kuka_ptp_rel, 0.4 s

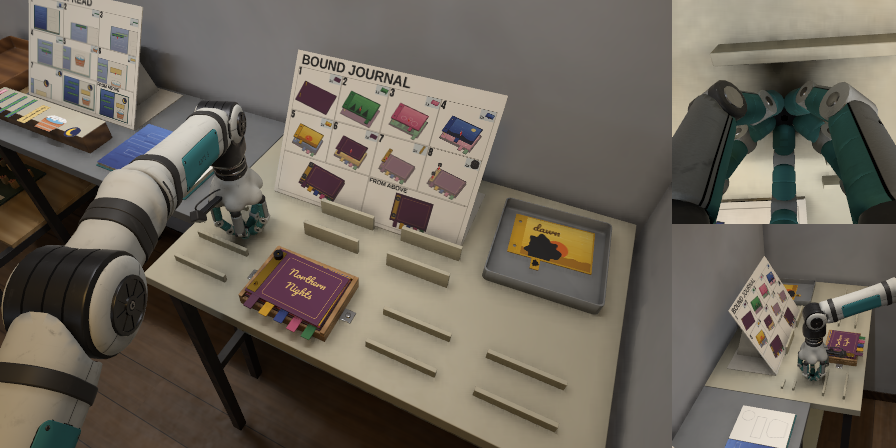R joints -44 69 36 0 74 -12, 594 525 16, 0 1 -100, 56 83 1, 13, tips 0 -14 146, 13 -4 146, 9 12 146, -9 12 146, -14 -5 146. Torso joints 579. Base. Camera 346 -121 703, 41 56 -72, 78 -62 -3

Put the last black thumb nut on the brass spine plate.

PTP_REL {A1 0.02, A2 -4.05, A3 4.61, A4 -0.35, A5 -0.80, A6 -23.42}
GRIP(0.3)
